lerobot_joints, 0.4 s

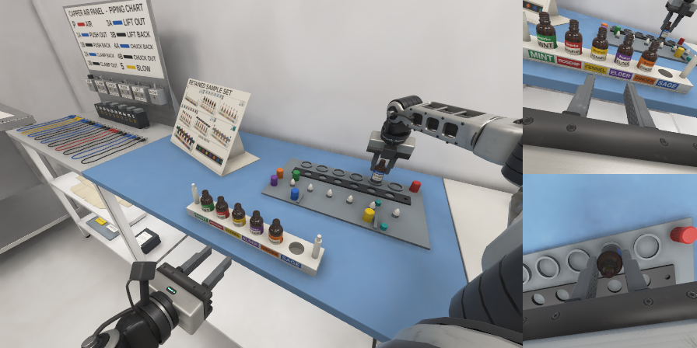R joints 94 86 -98 63 -98 75 41, 373 -694 66, 12 -23 -97, -89 -46 0, 32. L joints 47 28 -86 113 -15 -22 -114, 384 -124 44, 43 -88 -17, -90 -44 0, 41. Torso joints 389. Base. Camera 114 -51 422, 69 -47 -55, -57 -82 0
{"right_j1.pos": 94.5, "right_j2.pos": 86.0, "right_j3.pos": -98.2, "right_j4.pos": 63.4, "right_j5.pos": -97.7, "right_j6.pos": 75.4, "right_j7.pos": 41.5, "right_grip.pos": 29, "left_j1.pos": 46.5, "left_j2.pos": 28.2, "left_j3.pos": -85.8, "left_j4.pos": 113.4, "left_j5.pos": -15.5, "left_j6.pos": -22.0, "left_j7.pos": -114.3, "left_grip.pos": 37, "t1.pos": 389.2, "forward.pos": 0.0, "left.pos": 0.0, "turn_left.pos": 0.0}

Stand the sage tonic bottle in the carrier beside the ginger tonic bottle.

{"right_j1.pos": 101.3, "right_j2.pos": 87.2, "right_j3.pos": -90.8, "right_j4.pos": 68.8, "right_j5.pos": -103.4, "right_j6.pos": 89.0, "right_j7.pos": 43.1, "right_grip.pos": 24, "left_j1.pos": 46.5, "left_j2.pos": 28.2, "left_j3.pos": -85.8, "left_j4.pos": 113.4, "left_j5.pos": -15.5, "left_j6.pos": -22.0, "left_j7.pos": -114.3, "left_grip.pos": 37, "t1.pos": 389.3, "forward.pos": 0.0, "left.pos": 0.0, "turn_left.pos": 0.0}
